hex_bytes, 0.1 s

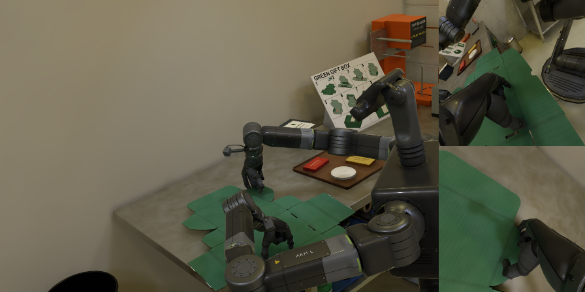R 3 891 1666, 20 88 -42, -38 47 80, 39, tips 15 10 115, 15 84 117, 7 44 74, -10 40 66, -21 39 60. L 43 902 1308, -1 100 0, -81 -1 -58, 59, tips 15 4 124, 15 -96 126, 6 -44 73, -10 -40 65, -21 -39 58. Base. Camera 914, -6 38 92, 99 14 0

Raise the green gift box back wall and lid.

80080080080080080096E800800800800800800800800800800800800800800800800800800800800800B928027EC7FB8018177FB8007FF7E98018027EC80C7FF7ED800800800
